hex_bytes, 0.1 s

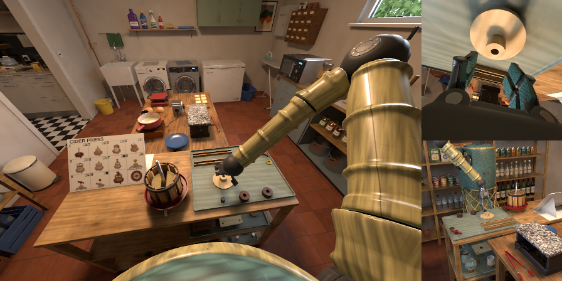R 73 640 498, -8 84 54, -99 0 -15, 64. Base. Head -8 40. Camera 739, 0 64 77, 100 0 0

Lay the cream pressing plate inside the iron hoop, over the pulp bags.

8087FE80B8008008006CE800800800800800
